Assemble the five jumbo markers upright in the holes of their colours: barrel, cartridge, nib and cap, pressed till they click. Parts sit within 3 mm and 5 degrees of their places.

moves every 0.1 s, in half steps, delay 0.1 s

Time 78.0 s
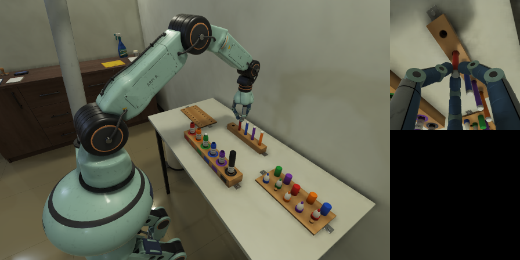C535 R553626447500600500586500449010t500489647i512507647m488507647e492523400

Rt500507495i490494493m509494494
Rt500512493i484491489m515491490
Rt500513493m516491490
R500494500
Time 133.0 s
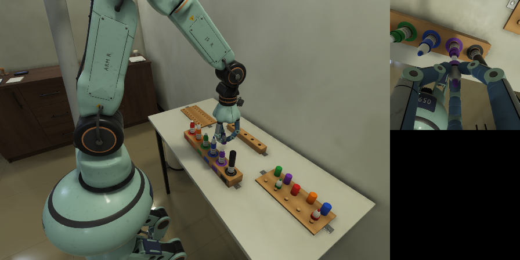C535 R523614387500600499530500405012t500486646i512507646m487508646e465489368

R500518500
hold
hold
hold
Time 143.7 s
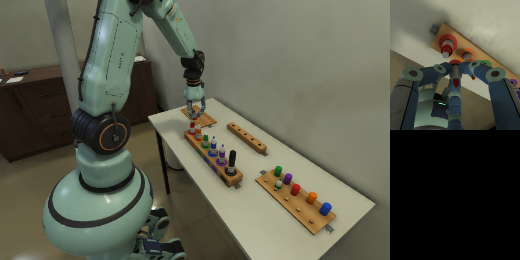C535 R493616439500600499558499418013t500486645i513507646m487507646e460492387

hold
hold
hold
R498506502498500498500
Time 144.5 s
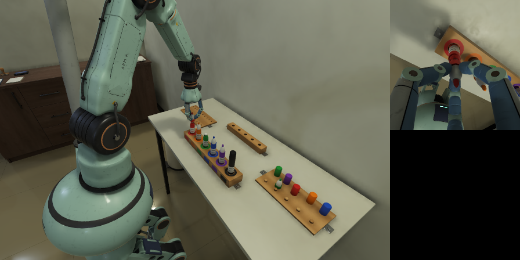C535 R492620441502600497558496418013t500486645i513507646m487507646e461495390

R500530500
R502528500
R500526500
R500528500m516491491
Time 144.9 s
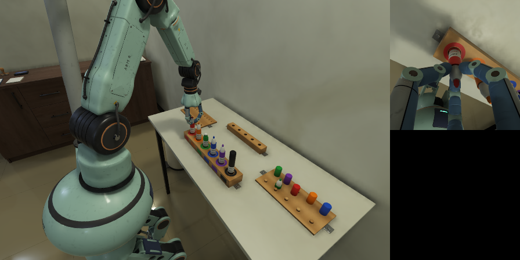C535 R492625441502600497557496418012t500486645i513507645m488507646e463496393

R500534500
R500534500
R500532500
R500518500
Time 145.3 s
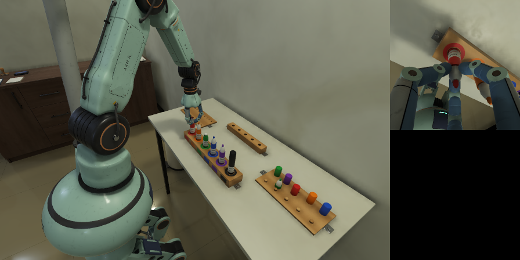C535 R492625441502600497558496418012t500486645i513507644m487507644e463496393

R500504500
R500502500
R500502500500500500500
hold
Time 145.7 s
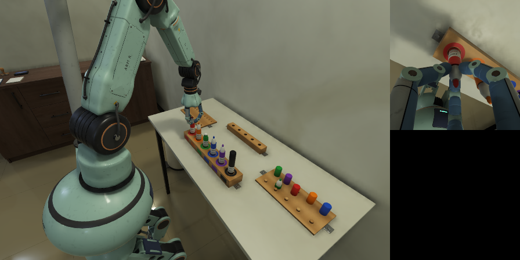C535 R491625441502600496558496418013t500486645i513507645m488507645e463496392

hold
R500502500t500506497i492496496m508495496
R500500500t500499500i499500500m501500500
Rt500498500i502501500m498501500
Rt500496500i503502500m497502500
Rt500493500i506504500m493504500
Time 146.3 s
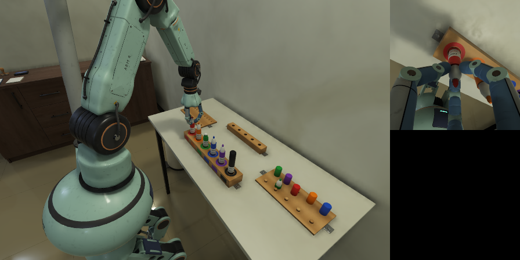C535 R491625441502600496558496418017t500484646i515508646m486508646e463496392

R500498500t500492501i507504501m493504501
R500486500t500495501i505503501
R500470500t500500501i501501501m499500500
R503446495t500504499i495497498m506497498
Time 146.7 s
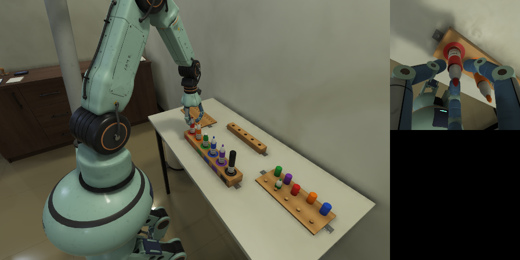C535 R491622441502600496558496418031t500476646i521512646m479512647e461495391

R511432488t500504500i497498500m503498500
R530440470500502500500t500504499i495497498m505497498
R552462450500504500500t500501501i500500501m500500501
R570482434500506502500t500503499i496498498m505497498
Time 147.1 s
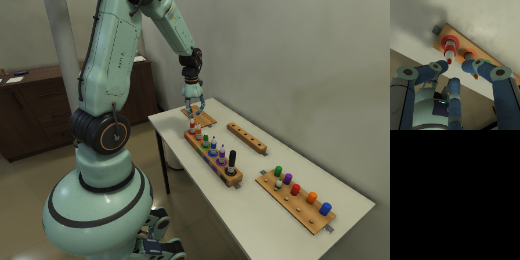C535 R496610436502600497557496418022t500481646i516509645m484509645e459490382

R575494427500508502500t500499500i502501501m498501501
R576500425500508500500t500499500i501501501m499501501
R578500423500508498500t500498501
R578500423500506498500m499501501
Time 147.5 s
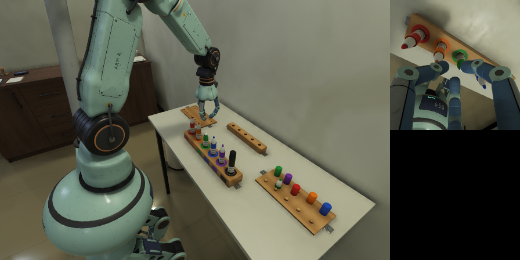C535 R512609420501600498552498415023t500481646i517510646m484509646e463490376

R578500425500506500500
R578500425500508500500
R578502423500508500500
R578500425500506498500
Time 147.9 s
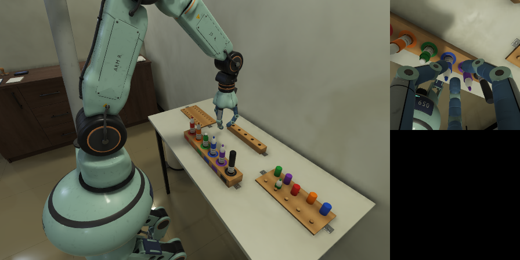C535 R529608403500600498547499412024t500480647i517510646m483510647e469492373

R578502425500506498500
R578506425500508498500
R576516425500508500500
R575532427500506500500
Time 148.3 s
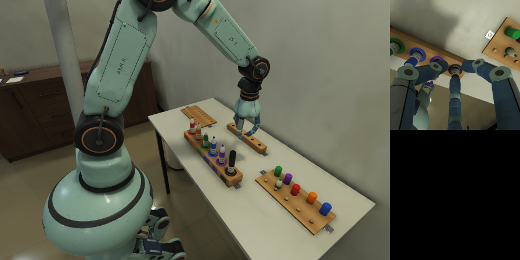C535 R546609387500600499543499410024t500480647i517510646m483510647e479497369

R569548432500506498500
R566558436500506498500
R564562439500506498500
R564566439500506498500
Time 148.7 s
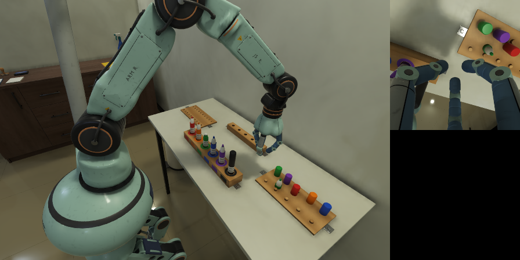C535 R561620372500600500539500408024t500480647i517510646m483510647e494507365

R559564443500506498500
R545552458500504500500
R530536472
R514518486500502498500
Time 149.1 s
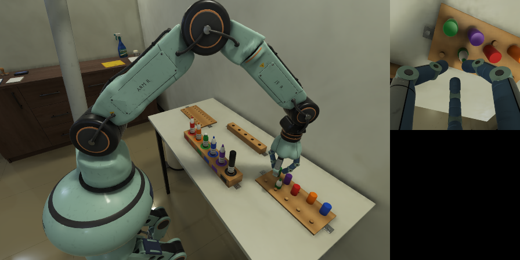C535 R573632361499600500535500406024t500480647i517510646m483510647e504518360

hold
hold
hold
R500514500
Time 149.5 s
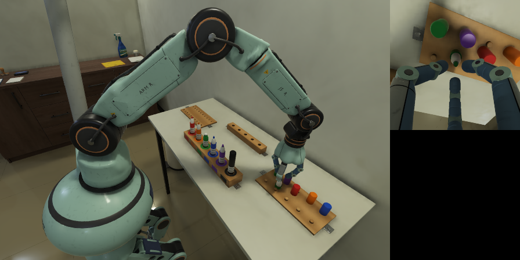C535 R574634360500600500535500406024t500480647i517510646m483510647e504518360

R502530500
R502538500
R502540500
R500536500
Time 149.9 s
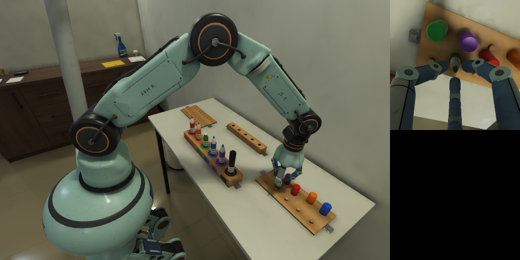C535 R574640360500600500535500406024t500480647i517510646m483510647e507522360

R500530500
R500516500
hold
hold
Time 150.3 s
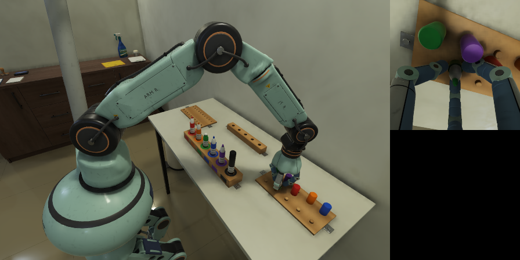C535 R574645360500600500535500406024t500480647i517510646m483510647e509525360

Rt500505500i496498500m505497500
hold
Rt500505500i496497500m505497500
Rt500505500i496497500m505497500
Rt500503499i497498499m504498498
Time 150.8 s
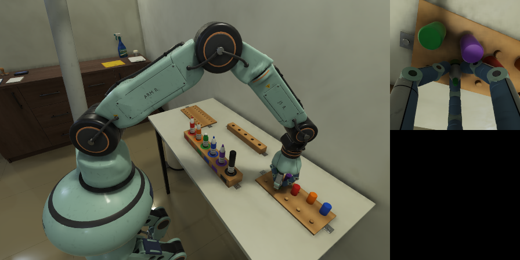C535 R574645360500600500535500406016t500484647i515508647m487508647e508525360

Rt500507496i490495495m510494494
Rt500512493i484491490m516491489
Rt500513493i483491489m516490489
R500498500t500512494i484491490
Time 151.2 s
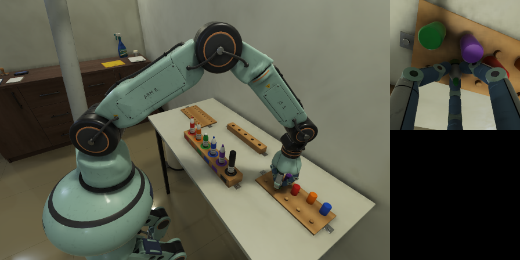C535 R574645360500600500535500406013t500486646i513508646m488507646e508525360

R500486500m515491491
R500470502
R491446507
R478428517
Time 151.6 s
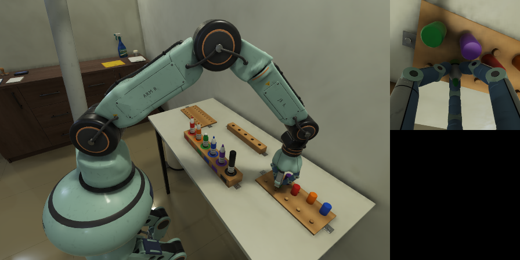C535 R574641360500600500535500406012t500486646i513508646m488507646e506520360

R462422530
R447424542
R440430549500502502500
R438434551
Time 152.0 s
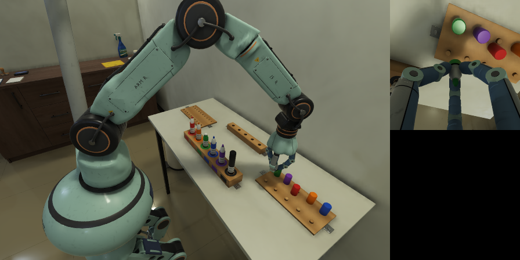C535 R565624367501600500534499406012t500486646i513508646m488507646e493507364

R436436551
R435436553
R433444554500502502500
R429454558
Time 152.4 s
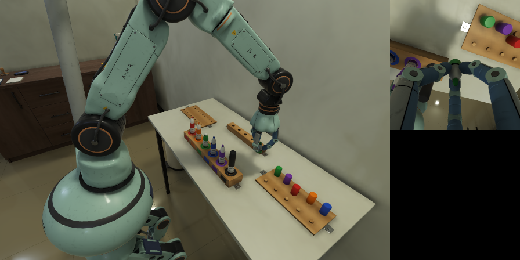C535 R551610378501600500534499406012t500486646i513508646m488507646e479496367

R424470563500502502500
R420486564500502502500
R418496564
R418502566500502500500
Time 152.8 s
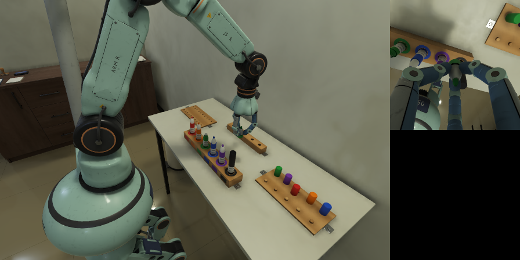C535 R534605392500600499532499405012t500486646i513508646m488507646e466490369

R420512564
R422526563502502502500
R425540559502502502500
R436550551500502502500
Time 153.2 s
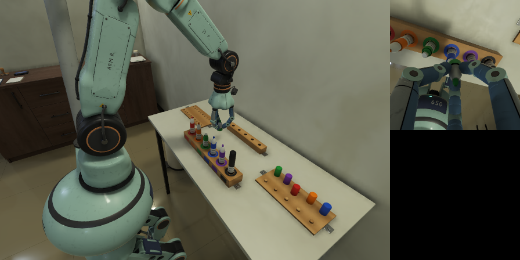C535 R517609406501600500531500405012t500486646i513508646m488507646e461488372

R453544539
R469532524
R483516510
hold
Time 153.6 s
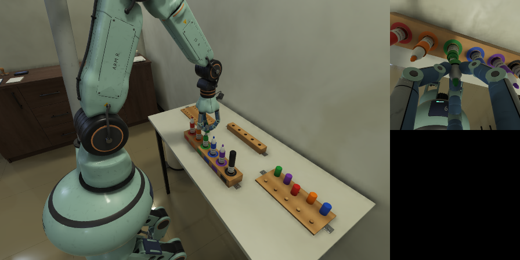C535 R507617414500600499530499405012t500486646i513508646m488507646e462490376

R500500500
hold
hold
R502504498
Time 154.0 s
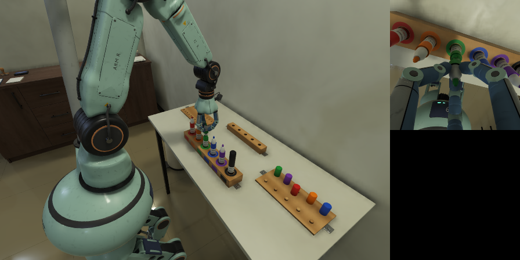C535 R507617414500600500530500405012t500486646i513508646m488507646e462490376

R501510496
R499518496
R500524498
R500528500
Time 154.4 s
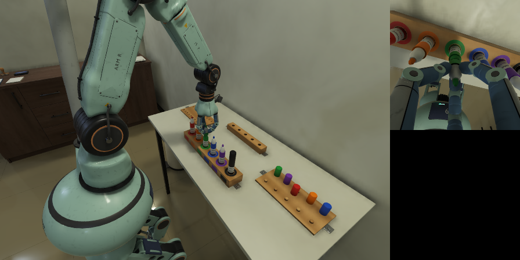C535 R507621413500600500530500405012t500486646i513508646m488507646e464491377

R500528500
R500526500
R500526500
R500528500
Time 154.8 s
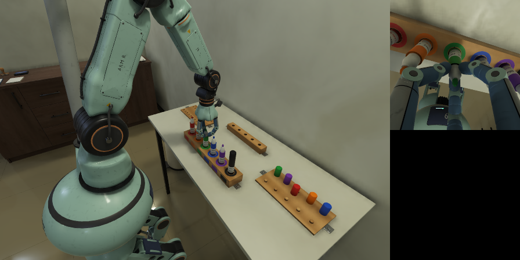C535 R507625413500600500530500405012t500485646i513507645m488506645e467493379

R500532500
R500534500
R500530500
R500518500
R500504500
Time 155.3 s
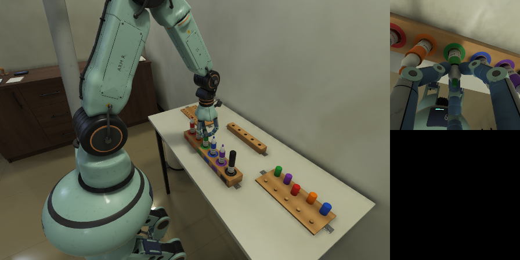C535 R507625413500600500530500405012t500485646i513507644m488506645e467493379

R500500500
R500502500
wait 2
R500502500t500506497i492496496m508496496
R500500500t500500499i499500500m501500500
Rt500498500i502501500m498501500
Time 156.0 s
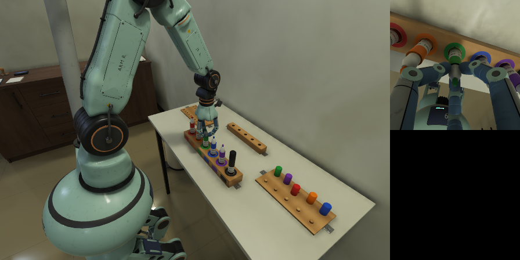C535 R507624413500600500530500405014t500484646i513508646m488507646e467492379

Rt500496500i503502500m497502500
Rt500492500i507504500m492505500
R500498500t500492500i508504500m492505500
R500486500t500495501i505503501m494504501
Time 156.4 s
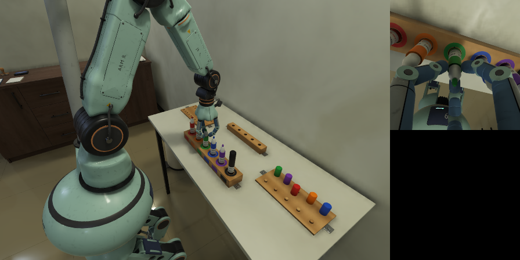C535 R507624413500600500530500405028t500477646i519511646m481510646e466492379

R500468500t500501501i500500501m499501501
R506446497t500502500
R515432492
R540442480
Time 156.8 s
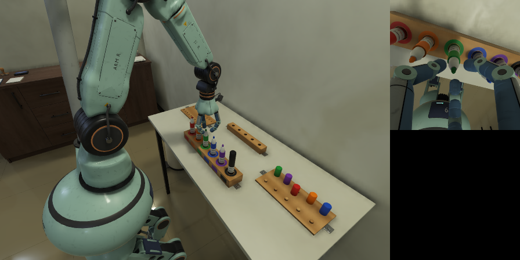C535 R509614412500600500530500405030t500477647i520511647m480512647e461489374

R568460464
R586482454
R596496450
R598502448
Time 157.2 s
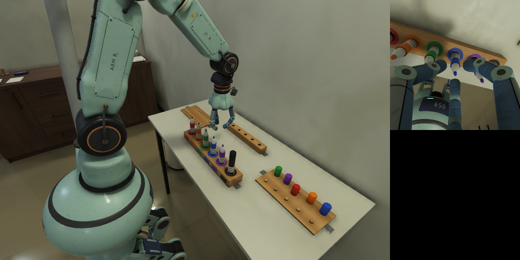C535 R526608403499600500530500405029t500477646i519511647m480511647e466490372

R600502446
R598510448
R594520451500500498500
R592538451
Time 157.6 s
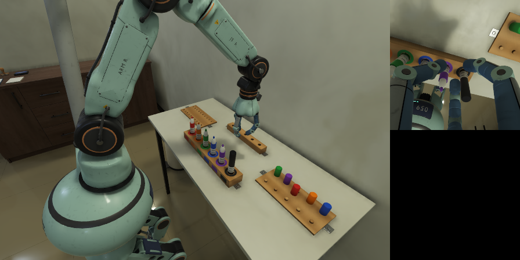C535 R547611392499600500530500405029t500477646i519511647m480511647e479497371

R585552454
R583562456
R581564459
R579568459
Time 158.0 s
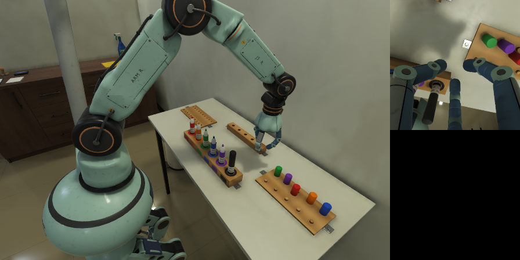C535 R565623382499600500530500405029t500477646i519511647m480511647e495510369

R573566462
R558554470
R538538481
R517520492
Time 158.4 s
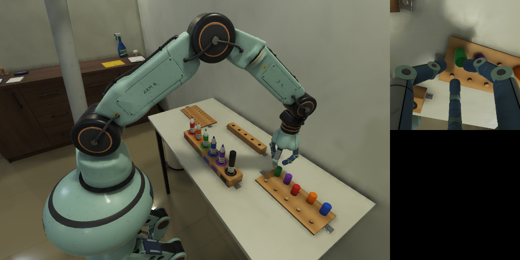C535 R578634375499600500530500405029t500477646i519511647m480511647e506523367

hold
hold
hold
R500506500
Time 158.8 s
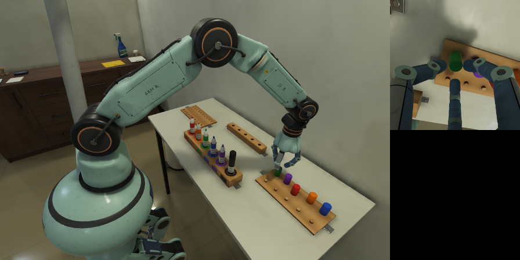C535 R578635375500600500530500405029t500477646i519511647m480511647e507523367

R500514500
R500522500
R500528500
R500526500
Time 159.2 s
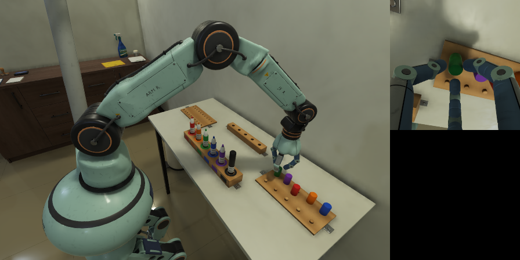C535 R578640375500600500530500405029t500477646i519511647m480511647e508525367

R500518500
hold
R500502500
Rt500505500i496498500m505497500
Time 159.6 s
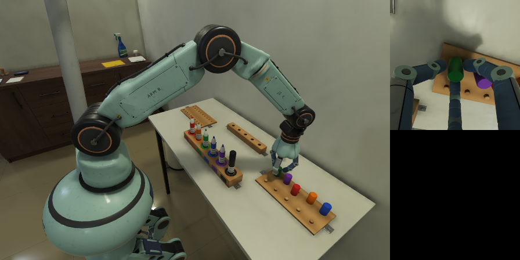C535 R578642375500600500530500405029t500477646i519511647m480511647e509527367

hold
Rt500505500i496498500m505497500
Rt500505500i499500500m501499500
Rt500504498i494497497m507496497
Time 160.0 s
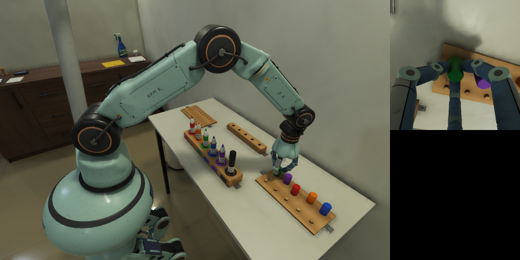C535 R578642375500600500530500405022t500482647i517510647m483509648e509527367

Rt500508496i488493494m513493493
R500498500t500509495i485491492m516491491
R500486500
R498470502t500509495
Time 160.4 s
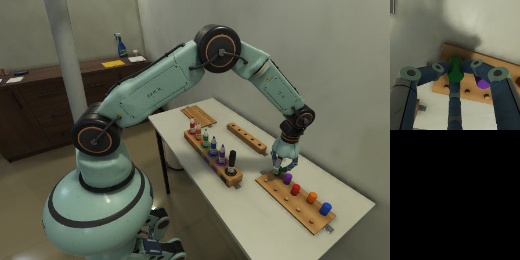C535 R578641375500600500530500405019t500483646i515509646m485508646e509526367

R487444508t500510495m515493492
R472426514
R453422525
R438426535t500511495i485491491m516492491
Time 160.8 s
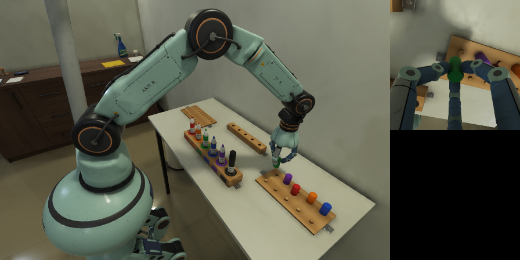C535 R572627378500600500530500405019t500483646i515509646m485508646e500515368

R429430540m517492491
R427432540
R425434541
R421442543
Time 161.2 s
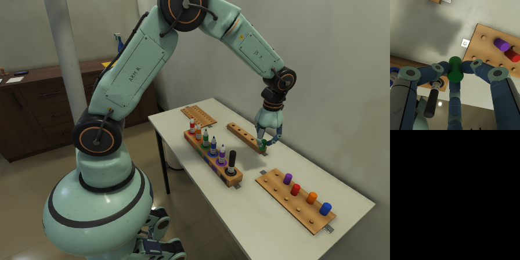C535 R557612386501600500530499405018t500483646i515509646m485508646e485501370

R415456546
R410470549
R408484549
R406496551
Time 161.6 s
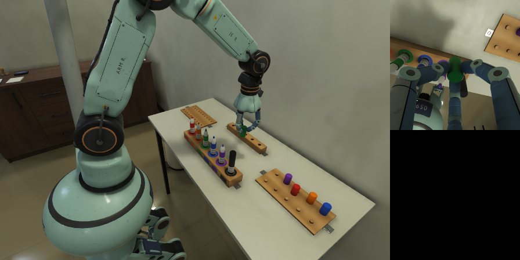C535 R538605397501600500530499405018t500483646i515509646m485508646e470492371

R406500551
R408500551
R408502551
R415504546
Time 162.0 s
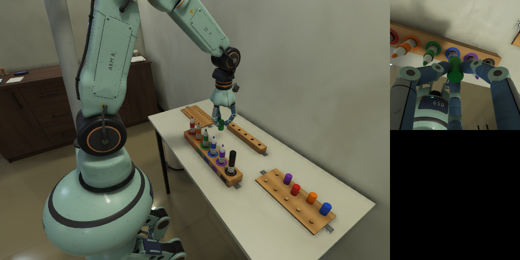C535 R517605408501600500530499405018t500483646i515509646m485508646e460488371

R436510533
R461514522
R481512511
hold
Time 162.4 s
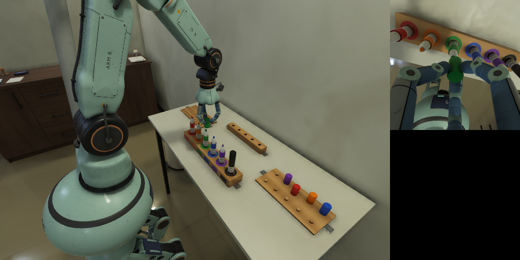C535 R507607413500600500530500405018t500483646i515509646m485508646e457487371

hold
hold
R500506500
R500514500
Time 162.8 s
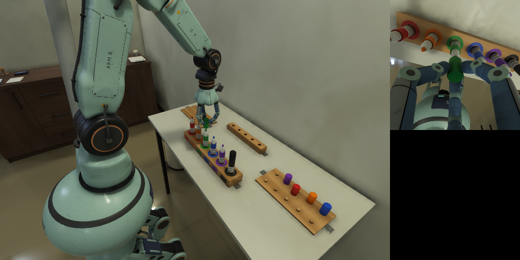C535 R507608413500600500530500405018t500483646i515509646m485508646e457487372

R500518500
R500520500
R500524500
R500528500
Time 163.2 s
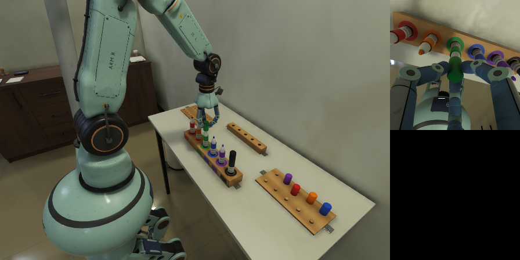C535 R507612413500600500530500405018t500483646i515509646m485508646e459488374

R500530498
R500530498
R500526500
R500518500
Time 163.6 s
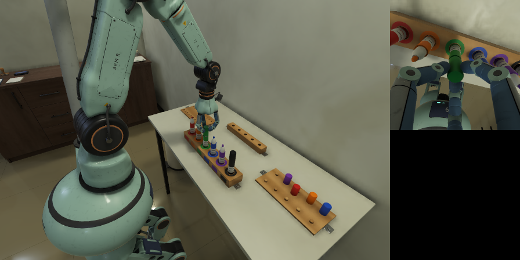C535 R507618413500600500530500405018t500483646i515509646m485508646e463490376

R500510500
hold
R500506500
R500502500
hold
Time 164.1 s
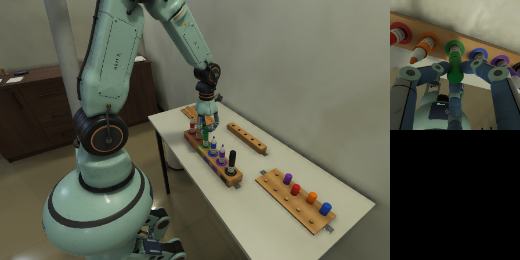C535 R507618413500600500530500405018t500483646i515509645m485508646e463490376

hold
R500502502t500509496i489493495m513494494
Rt500503499i496498499m504498499
R500502500t500499500i501500500m499500500
Rt500497500i502501500m497501500
Rt500495500i504502500m496502500
R500500500t500491500i508505500m492505500
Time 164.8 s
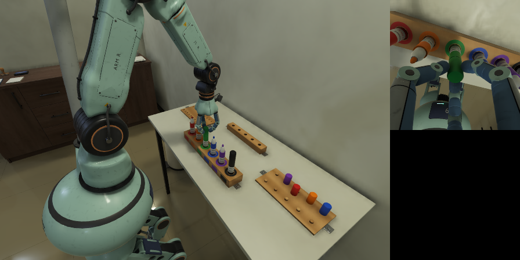C535 R507618413500600500530500405023t500481646i517510646m483509646e463490376

R500486500i506504500m494504500
R500472500t500500501i500500501m500501500
R504460497m503499500
R513460492i497498500
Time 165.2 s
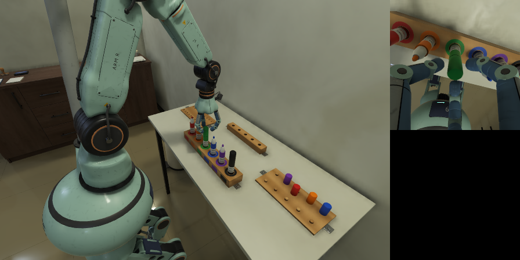C535 R507615413500600500530500405034t500475647i522513647m478513647e460488374

R535474473
R556492456
R573498444
R582500436
